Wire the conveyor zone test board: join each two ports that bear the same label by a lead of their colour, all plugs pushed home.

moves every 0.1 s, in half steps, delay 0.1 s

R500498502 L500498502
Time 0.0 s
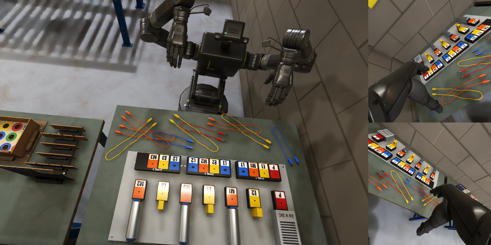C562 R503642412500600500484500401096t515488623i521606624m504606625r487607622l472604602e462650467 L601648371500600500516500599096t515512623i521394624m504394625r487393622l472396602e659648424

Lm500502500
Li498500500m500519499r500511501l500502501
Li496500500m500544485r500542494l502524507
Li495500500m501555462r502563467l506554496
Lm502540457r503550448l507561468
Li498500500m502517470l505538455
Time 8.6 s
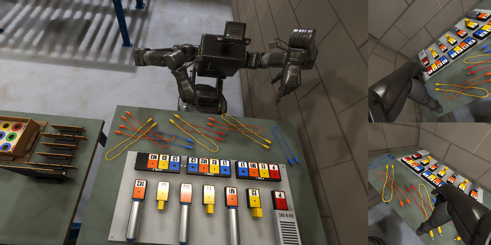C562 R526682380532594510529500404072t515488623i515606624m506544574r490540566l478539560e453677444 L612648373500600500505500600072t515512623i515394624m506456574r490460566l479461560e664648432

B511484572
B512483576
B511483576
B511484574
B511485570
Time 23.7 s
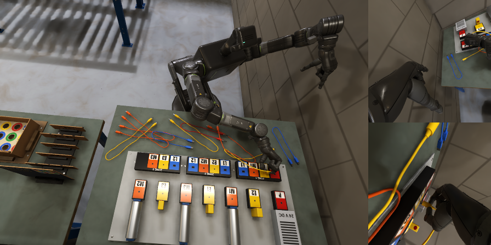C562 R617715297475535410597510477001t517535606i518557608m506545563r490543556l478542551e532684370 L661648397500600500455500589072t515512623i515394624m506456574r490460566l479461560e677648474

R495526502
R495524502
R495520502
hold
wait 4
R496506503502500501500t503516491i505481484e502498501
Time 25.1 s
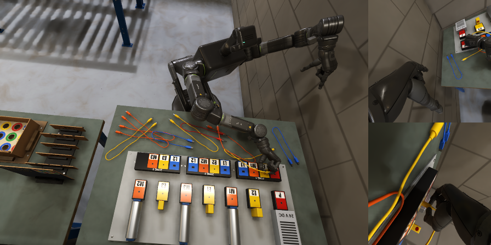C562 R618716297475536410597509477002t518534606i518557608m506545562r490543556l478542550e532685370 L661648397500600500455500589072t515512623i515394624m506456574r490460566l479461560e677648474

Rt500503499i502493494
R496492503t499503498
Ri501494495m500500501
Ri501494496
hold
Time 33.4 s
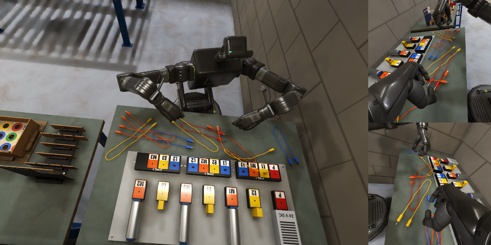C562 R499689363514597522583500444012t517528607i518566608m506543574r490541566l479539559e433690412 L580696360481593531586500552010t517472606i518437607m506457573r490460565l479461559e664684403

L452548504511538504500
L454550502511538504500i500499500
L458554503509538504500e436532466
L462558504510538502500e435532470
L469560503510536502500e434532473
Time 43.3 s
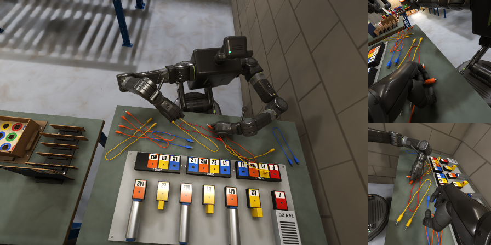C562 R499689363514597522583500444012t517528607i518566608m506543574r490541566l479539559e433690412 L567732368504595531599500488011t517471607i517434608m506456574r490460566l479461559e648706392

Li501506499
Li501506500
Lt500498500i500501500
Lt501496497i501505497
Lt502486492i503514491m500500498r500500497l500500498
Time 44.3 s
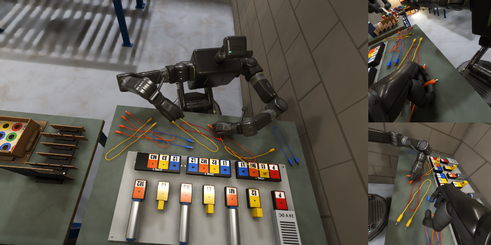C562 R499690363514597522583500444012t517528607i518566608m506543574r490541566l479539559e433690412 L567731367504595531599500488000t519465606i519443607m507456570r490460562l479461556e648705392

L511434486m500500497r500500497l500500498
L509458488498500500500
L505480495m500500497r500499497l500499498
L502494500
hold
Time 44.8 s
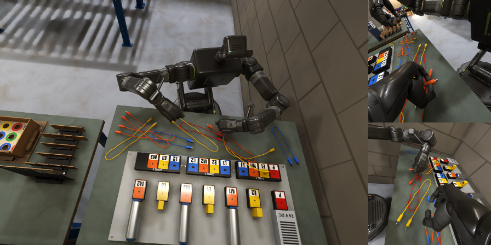C562 R499690363514597522583500444012t517528607i518566608m506543574r490541566l479539559e433690412 L569718364504595530599500488000t519464606i519443607m507456566r490460558l479460553e646697392

Lm500499498r499499499l500499499
L502494502
L505480497492498500500
L508460493481496502500r500498499
L511438488471494502500
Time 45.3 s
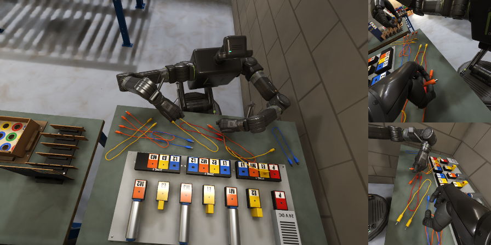C562 R499690363514597522583500444012t517528607i518566608m506543574r490541566l479539559e433690412 L569716363504596526599499489000t519464606i519443607m507455563r490458556l478458551e646696392

L514426481465490503500
L519424471461490502500e519448516
L522430464461490502500e517452516
L528440455461490500500e515458516
L532450448463490500500
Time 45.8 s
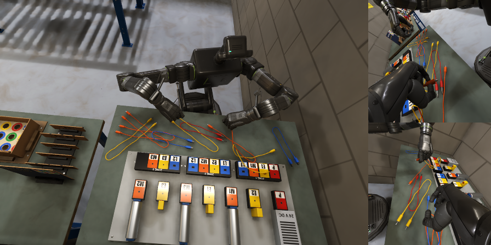C562 R499690363514597522583500444012t517528607i518566608m506543574r490541566l479539559e433690412 L573698355501600495600498497000t519464606i519443607m507455563r490457556l478458551e651685395

L535464440462490498500
L539474435462490498500
L539486433462490498500
L541494433462490498500
L541498433460490495500
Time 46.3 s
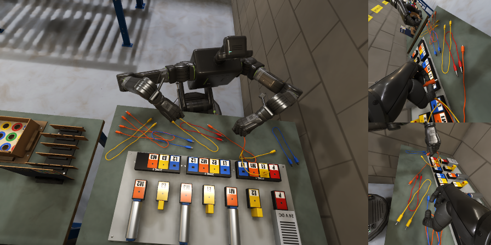C562 R499689363514597522583500444012t517528607i518566608m506543574r490541566l479539559e433690412 L582691337505593463600498507000t519464606i519443607m507455563r490457556l478458551e655681398

L539498433460492493500e517508508
L539498433460492493500e517508508
L539498433462492494500e513512505
L539500433462490494500e512518503
L539500433460490493500e512522503
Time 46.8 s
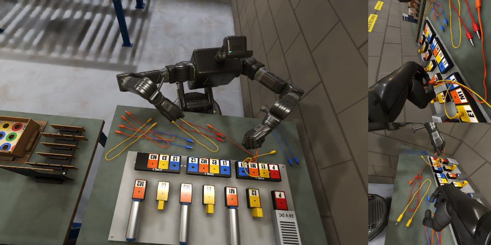C562 R499689363514597522583500444012t517528607i518566608m506543574r490541566l479539559e433690412 L593691317513575435599496516000t519464606i519443607m507455563r490457556l478458551e659684400

L539508435461492492500e510524500
L539514435461492490500
L535530442463490490500
L529544451463490490500
L519552471473494494500
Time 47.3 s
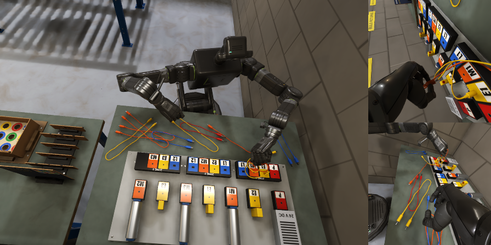C562 R499689363514597522583500444012t517528607i518566608m506543574r490541566l479539559e433690412 L602695300525548416597495526000t519464606i519443607m507455563r490457556l478458551e662690401

L509550488484498497500
L504534499492500498500
L502518502
L502506502
hold
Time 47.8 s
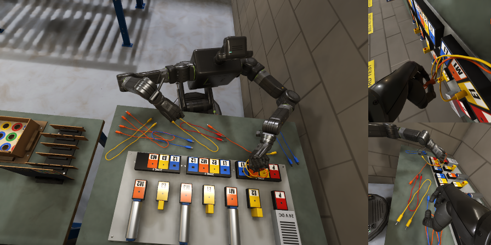C562 R499689363514597522583500444012t517528607i518566608m506543574r490541566l479539559e433690412 L604704297527538412596495527000t519464606i519443607m507455563r490457556l478458551e665699401

hold
hold
L502524502
L502550502
L503554503
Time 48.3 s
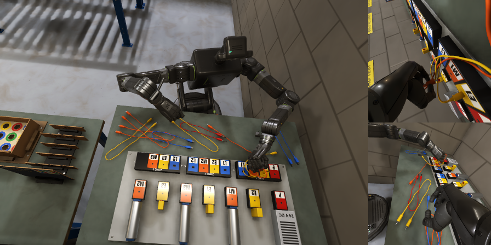C562 R499689363514597522583500444012t517528607i518566608m506543574r490541566l479539559e433690412 L604708297527538412596495528000t519464606i519443607m507455563r490457556l478458551e665700401

L502538502
L501522504
L501514504t501477484i505523484
L502508502
L502506500
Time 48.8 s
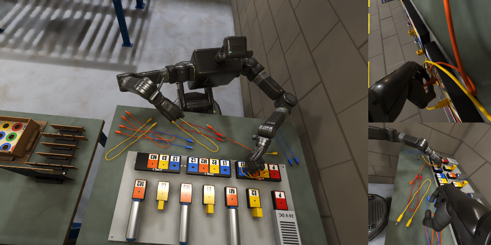C562 R499689363514597522583500444012t517528607i518566608m506543574r490541566l479539559e433690412 L604716297527538412596495527000t519464606i519443608m507455563r490457556l478458551e666706402

hold
hold
L502506502
L502510502
L502510502
hold
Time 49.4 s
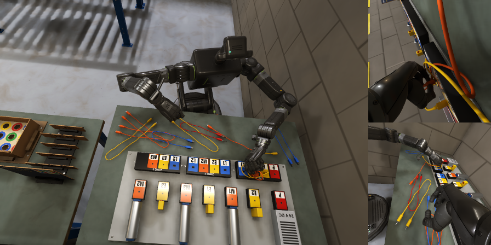C562 R499689363514597522583500444012t517528607i518566608m506543574r490541566l479539559e433690412 L604716297527538411596496527000t518464606i519443608m507455563r490457556l478458551e665707402

L504508501
hold
hold
L507510506
L510514508
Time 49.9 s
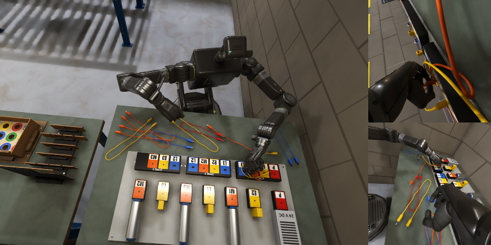C562 R499690363514597522583500444012t517528607i518566608m506543574r490541566l479539559e433690412 L604717297527538411596496527000t518464606i519443608m507455563r490457556l478458551e665707402

L510522508
L509528506
L507528504502498498500
L508526502
hold
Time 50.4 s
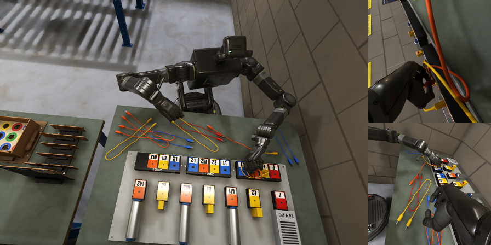C562 R499689364515597522583500444012t517528607i518566608m506543574r490541566l479539559e433690412 L604718298527537411596496527000t516464606i518443608m507455563r490457556l478458551e666709403

hold
hold
L508528502
L508532502
hold
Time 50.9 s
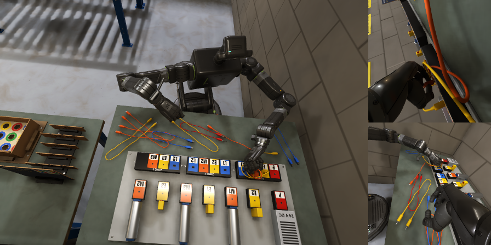C562 R499690364514597522583500444012t517528607i518566608m506543574r490541566l479539559e433690412 L604718298527537411596497528000t515463606i518442608m507455563r490457556l478458551e666709403

hold
Lt507477485i506525482
hold
hold
L510528500
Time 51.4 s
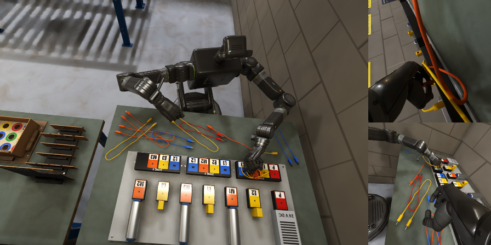C562 R499690364514597522583500444012t517528607i518566608m506543574r490541566l479539559e433690412 L604719298527537411596497527000t514463605i518442608m507455563r490457556l478458551e666709403

hold
L510530500
L512532501
hold
hold
L510526500
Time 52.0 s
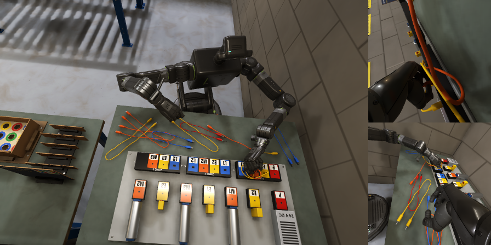C562 R499689364514597522583500444012t517528607i518566608m506543574r490541566l479539559e433690412 L604719298527537411596497527000t514463605i518442608m507455563r490457556l478458551e666710403

hold
hold
L506512501502498498500t506479487i505523484m500500501r500500501e500496500
L502502502500500500500t505489494i503513492m500501505r500501502l501502502
L502500502500500500500t504501501i500500498m500502508r500502505l500501504
L502500502t503505502i499495499m500500506r500502508l500502505
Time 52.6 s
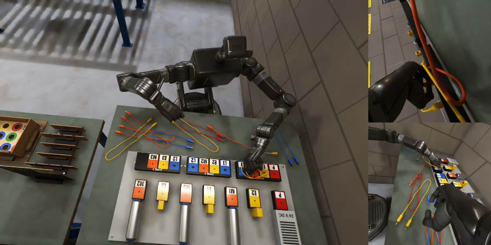C562 R500690363514597522583500444012t517528607i518566608m506543574r490541566l479539559e433690412 L604719298526537411596497527000t515464606i518442608m507456566r490458557l479460552e666709403

Lt503505502i500494500m500500503
L502496502t502505501m500500502r500501505l500500502
L500472502500500498500t500501499m500500502r500500502l501500502
L500450502503500497500i499499500m500500504
L500456502i499500500r500500501l500500502
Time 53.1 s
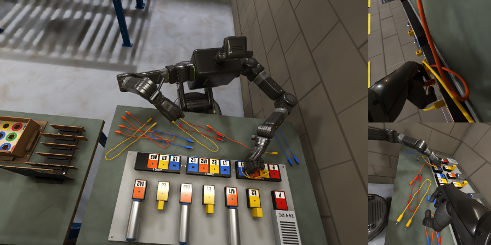C562 R500689363514597522583500444012t517528607i518566608m506543574r490541566l479539559e433690412 L604716298527538412596496528008t518469607i518436608m507456572r490460566l479461557e667708403

L502482502i500501500l500500502
L504498501
hold
L502498502
hold
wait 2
